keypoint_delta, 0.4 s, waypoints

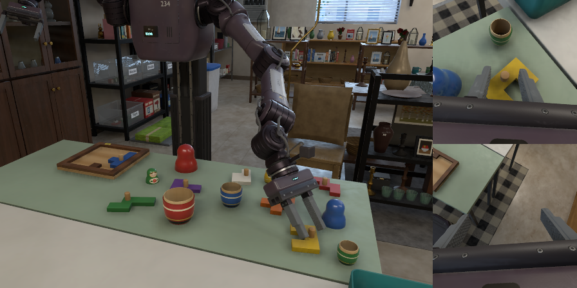R -744 55 1301, -3 73 -68, -95 -23 -20, 110. L 203 415 585, 39 72 -58, -83 0 -55, 42. Base. Camera 446, 0 36 93, 100 0 0

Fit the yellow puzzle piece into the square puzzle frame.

R500500500500500500500500500 L500500500533500522466500478 B500500500
